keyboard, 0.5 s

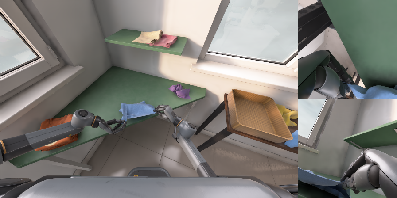R 49 563 357, -75 50 43, -21 -80 56, 0, tips 14 45 124, 24 52 125, 6 53 126, -13 48 121. L -160 569 282, 84 19 51, -26 -69 68, 0, tips 9 -43 122, 23 -44 122, 6 -55 128, -13 -48 121. Base. Head 0 50. Camera 1397, 0 77 64, 100 0 0

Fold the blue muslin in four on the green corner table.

R> d6 f15 s10 i2 j1 L> d6 f14 s9 i1
